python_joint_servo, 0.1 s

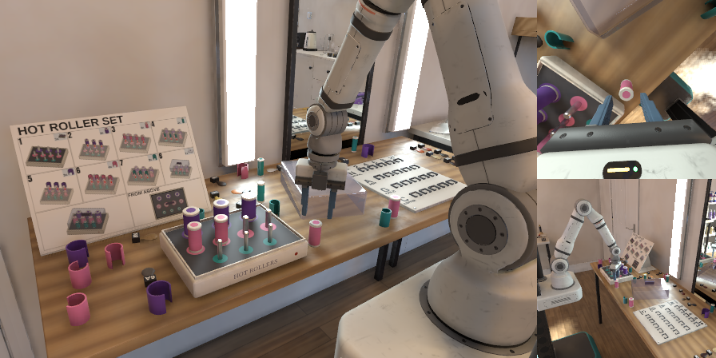R joints 4 24 130 0 26 43, 456 -27 93, 1 0 -100, -72 -69 -1, 48. Torso joints 489. Base. Camera -124 524 533, 74 -52 -41, -56 -83 3
arm.servo_j([0.068, 0.414, 2.264, -0.002, 0.452, 0.744])
arm.gripper.move(0.048)
torso.move(0.489)
base.move(0.000, 0.000, 0.000)

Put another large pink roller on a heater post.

arm.servo_j([0.068, 0.433, 2.264, -0.004, 0.434, 0.745])
